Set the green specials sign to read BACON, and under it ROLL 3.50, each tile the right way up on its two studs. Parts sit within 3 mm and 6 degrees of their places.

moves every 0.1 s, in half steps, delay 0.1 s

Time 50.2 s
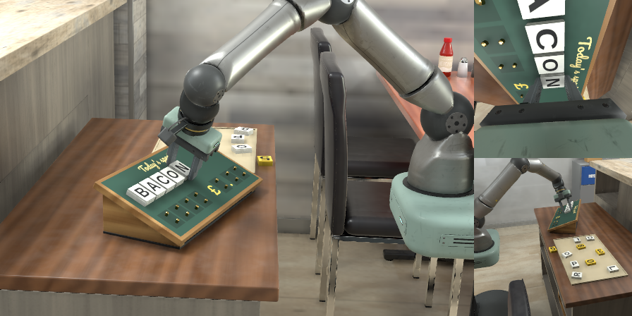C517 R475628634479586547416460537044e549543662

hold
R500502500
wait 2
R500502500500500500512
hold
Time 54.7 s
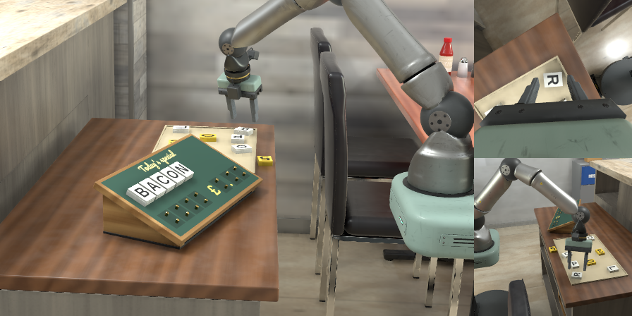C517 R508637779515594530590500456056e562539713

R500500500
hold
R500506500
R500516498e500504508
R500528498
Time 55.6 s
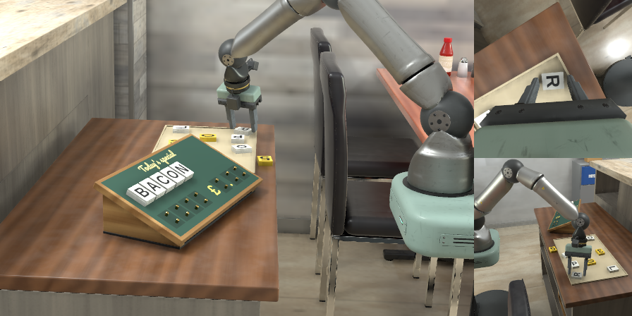C517 R508645779515594530590500456056e560541714

hold
hold
R500500500500500500479
hold
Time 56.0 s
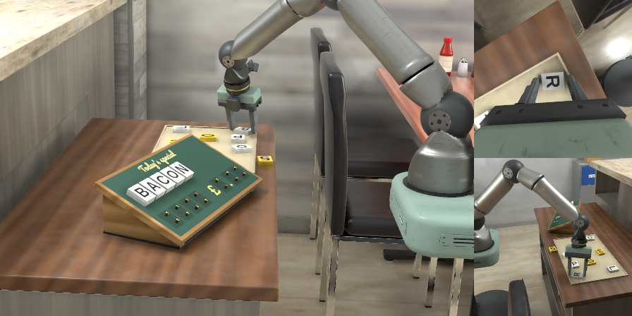C517 R508645779515594530590500456051e560541715

hold
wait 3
R500488500
R499472496
R495454474500496500500
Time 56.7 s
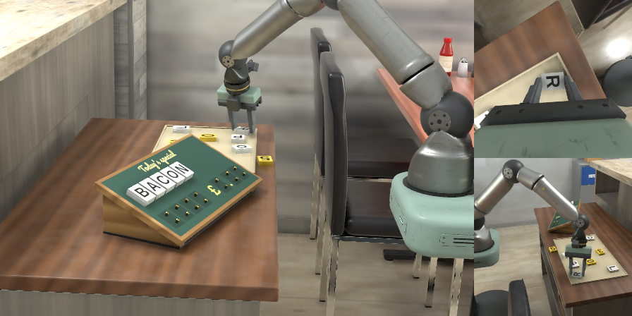C517 R508643779515594530590500456044e561540714

R491444447498492498500
R486444417493482497500
R484454399491470498500
R483460391488456500500
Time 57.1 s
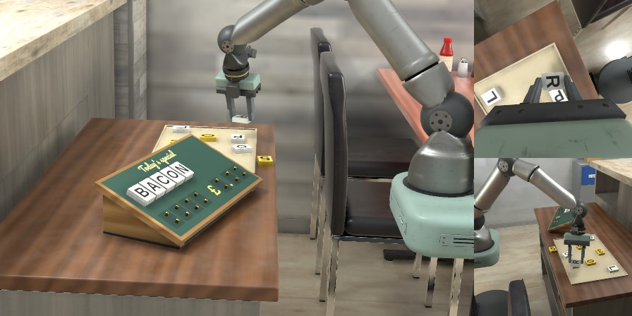C517 R506633768513595529593498463044e565534708

R482466389486446503500
R482472389486440503500
R482474387487438505500e549468480
R482474389489438506500
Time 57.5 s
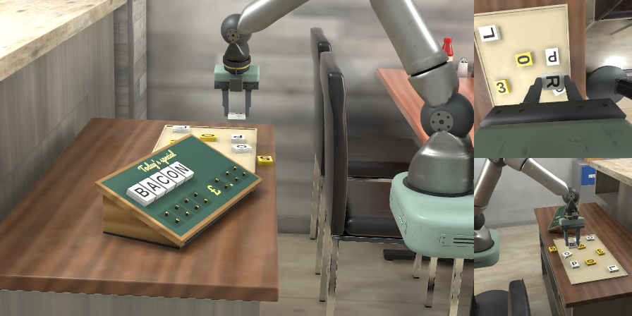C517 R502625743501597524600498502044e575525699

R482476389491436508500
R483480385494436509500
R484480387498438509500
R483480385499438506500
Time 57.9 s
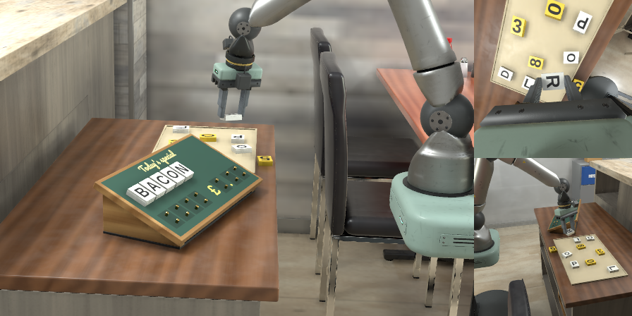C517 R498620718486598515587505549044e584519694

R483484385501438506500
R482484387503438505500
R484486387505438503500
R484486387507440503500
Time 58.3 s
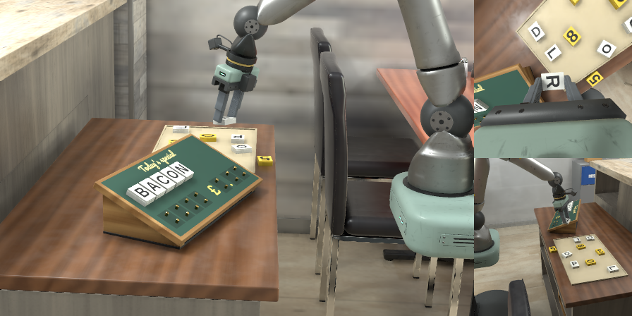C517 R495616693476597507554507584044e588516688

R484488387507440503500
R484490387509440504500e485506495
R484492387509440504500e478508494
R484494387509440506500e473508489
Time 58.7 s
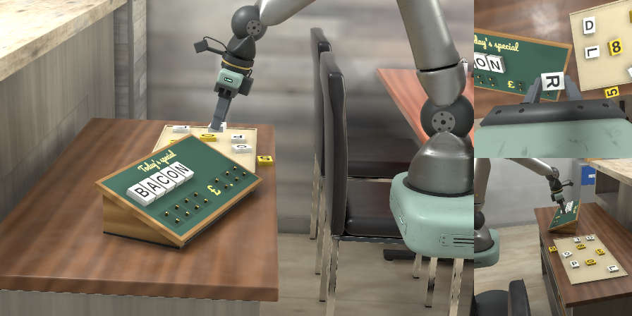C517 R491614667472596501510502600044e586517685

R483496385510440508500
R483498385512440510500
R483500385513442514500
R485502385513442516500
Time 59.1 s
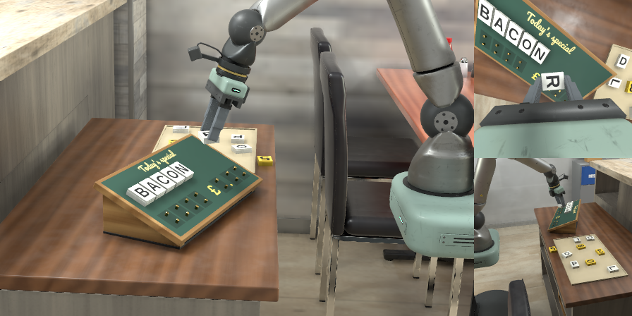C517 R488613642468595495464493593044e580519682

R486506387516442517500
R484510387516442519500
R484516387514446522500
R482524389514454520500
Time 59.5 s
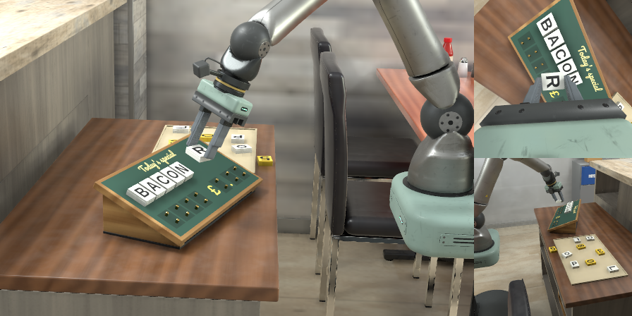C517 R484614616459591490429476566044e571523675

R479534394513462516500e450540451
R477550415508474511500
R477558437505484507500
R481548467503492505500
